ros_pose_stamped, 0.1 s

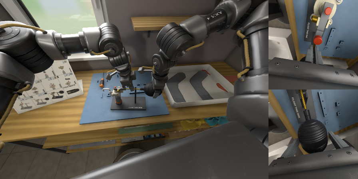R 421 -226 1008, 17 -5 -98, 94 -28 18, 95. L 460 -104 1003, -7 -25 -97, 96 -29 0, 4. Base. Head -16 50. Camera 123 -21 1401, 62 -18 -76, -28 -96 0
right_pose: {position: {x: 0.4210, y: -0.2260, z: 1.0075}, orientation: {x: 0.800, y: 0.594, z: 0.054, w: 0.071}}
right_gripper: {position: 0.0950}
left_pose: {position: {x: 0.4597, y: -0.1045, z: 1.0034}, orientation: {x: 0.796, y: 0.591, z: -0.103, w: 0.078}}
left_gripper: {position: 0.0043}
base: {forward: 0.0000, left: 0.0000, turn_left: 0.000}
head: {pan: -0.280, tilt: 0.865}

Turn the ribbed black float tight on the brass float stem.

right_pose: {position: {x: 0.4250, y: -0.2272, z: 0.9734}, orientation: {x: 0.800, y: 0.593, z: 0.053, w: 0.070}}
left_pose: {position: {x: 0.4608, y: -0.1051, z: 1.0032}, orientation: {x: 0.796, y: 0.592, z: -0.103, w: 0.077}}
left_gripper: {position: 0.0000}
